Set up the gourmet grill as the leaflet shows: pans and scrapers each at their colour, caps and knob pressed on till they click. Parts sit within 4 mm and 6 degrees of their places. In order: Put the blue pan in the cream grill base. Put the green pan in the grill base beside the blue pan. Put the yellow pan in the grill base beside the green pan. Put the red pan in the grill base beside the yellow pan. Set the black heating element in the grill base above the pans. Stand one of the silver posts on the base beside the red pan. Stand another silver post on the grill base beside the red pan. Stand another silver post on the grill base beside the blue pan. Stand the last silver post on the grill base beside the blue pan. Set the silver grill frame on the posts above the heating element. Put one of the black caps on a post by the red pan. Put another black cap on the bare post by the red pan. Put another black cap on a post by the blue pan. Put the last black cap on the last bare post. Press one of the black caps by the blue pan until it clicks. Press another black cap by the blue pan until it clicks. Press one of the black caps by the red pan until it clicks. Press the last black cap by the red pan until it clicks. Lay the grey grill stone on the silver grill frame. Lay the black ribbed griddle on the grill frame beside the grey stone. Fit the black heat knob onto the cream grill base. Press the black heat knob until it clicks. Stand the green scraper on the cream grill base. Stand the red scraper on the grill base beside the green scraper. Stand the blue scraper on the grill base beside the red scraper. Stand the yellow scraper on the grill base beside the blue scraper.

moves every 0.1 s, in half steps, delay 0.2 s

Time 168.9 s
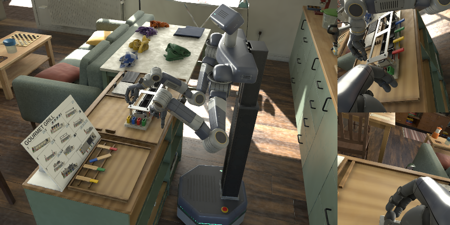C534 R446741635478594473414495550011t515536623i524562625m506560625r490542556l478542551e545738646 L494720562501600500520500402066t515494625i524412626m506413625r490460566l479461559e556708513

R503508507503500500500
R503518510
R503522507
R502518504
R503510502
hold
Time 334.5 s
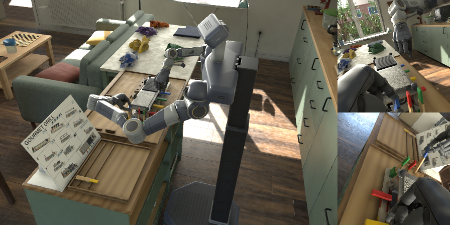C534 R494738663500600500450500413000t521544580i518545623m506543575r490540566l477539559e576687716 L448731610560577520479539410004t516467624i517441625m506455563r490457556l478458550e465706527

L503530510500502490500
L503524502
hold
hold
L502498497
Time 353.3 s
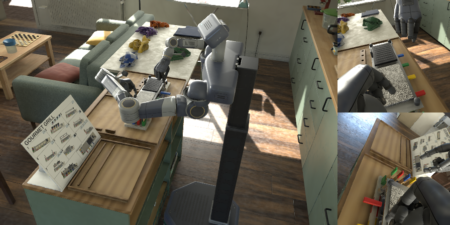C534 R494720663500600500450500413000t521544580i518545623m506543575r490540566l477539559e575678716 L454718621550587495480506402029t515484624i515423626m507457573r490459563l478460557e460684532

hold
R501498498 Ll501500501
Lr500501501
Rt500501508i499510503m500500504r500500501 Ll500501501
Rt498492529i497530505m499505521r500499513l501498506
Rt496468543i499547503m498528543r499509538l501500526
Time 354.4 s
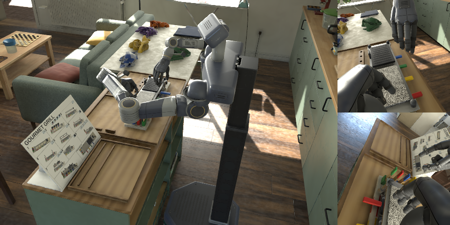C534 R494720663500600500450500413091t515492624i518599626m504597626r488596624l472588609e575678716 L455718621550586495480506402029t515484624i515423626m507457574r490460566l478461560e460684531

Rl501506496
hold
hold
hold
hold
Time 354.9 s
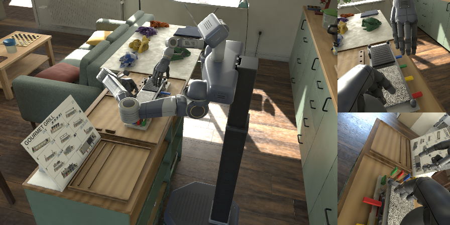C534 R494720663500600500450500413096t515488623i521606624m504606625r488607622l473601604e575678716 L455718621550586495480506402029t515484624i515423626m507457574r490460566l478461560e460684531

hold
hold
hold
hold
hold
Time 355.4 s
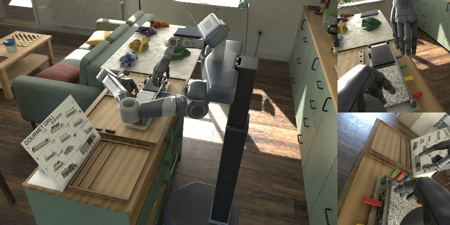C534 R494720663500600500450500413096t515488623i521606624m504606625r488607622l473601604e575678716 L455718621550586495480506402029t515484624i515423626m507457574r490460566l478461560e460684531

hold
hold
hold
hold
hold
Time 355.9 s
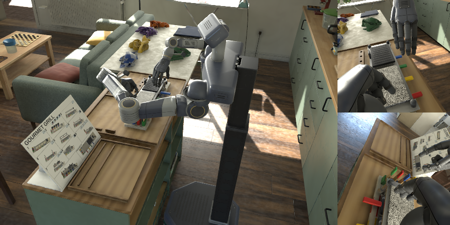C534 R494720663500600500450500413096t515488623i521606624m504606625r488607622l473601604e575678716 L455718621550586495480506402029t515484624i515423626m507457574r490460566l478461560e460684531

done
